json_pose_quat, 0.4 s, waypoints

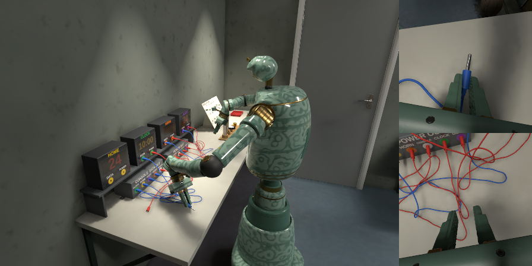R 411 -167 212, 41 0 -91, 1 -100 0, 26. L 348 420 37, -50 23 -83, 42 91 0, 12. Base. Camera -93 1262 753, 38 -86 -34, -92 -40 -2
{"right": {"position": [0.411, -0.167, 0.212], "rotation": [0.002, 0.978, 0.004, 0.207], "gripper": 0.026}, "left": {"position": [0.348, 0.420, 0.037], "rotation": [0.284, -0.209, -0.934, -0.062], "gripper": 0.012}, "base": [0.000, 0.000, 0.000]}

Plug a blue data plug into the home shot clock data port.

{"right": {"position": [0.411, -0.168, 0.212], "rotation": [0.000, 0.978, 0.004, 0.208]}, "left": {"position": [0.375, 0.433, 0.068], "rotation": [0.291, -0.040, -0.956, -0.010], "gripper": 0.000}}
